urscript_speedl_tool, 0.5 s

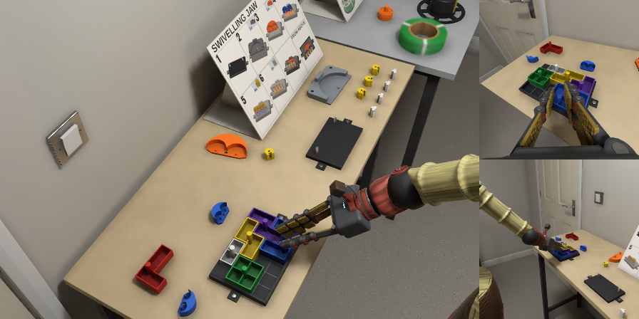R 62 942 591, -83 56 -2, -2 0 100, 23. Base. Camera 1014, -4 75 65, 100 5 0

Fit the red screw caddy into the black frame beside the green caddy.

speedl(in_tool([0.156, -0.015, 0.088, 0.48, 0.00, -0.32]), a=5)
rq_move(167)
set_base([0.000, 0.000, 0.000])
